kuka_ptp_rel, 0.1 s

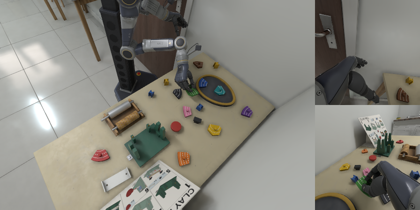R joints -28 -1 23 105 -51 -81 124, 459 -343 889, 67 -20 -71, -28 -96 0, 4, tips 15 31 124, 16 57 125, 6 44 71, -10 41 62, -21 40 57. L joints 2 -16 -71 120 -76 -104 131, 309 61 947, 70 -19 -69, -26 -96 0, 96, tips 15 12 123, 21 -106 124, 4 -106 125, -13 -107 122, -28 -104 102. Torso joints 610. Base. Camera 388 -857 1522, -10 49 -87, 96 29 5

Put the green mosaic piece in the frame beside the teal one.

R: PTP_REL {A1 -0.70, A2 2.96, A3 -0.94, A4 -2.82, A5 -1.02, A6 0.03, A7 -0.09}
R: GRIP(0.0)
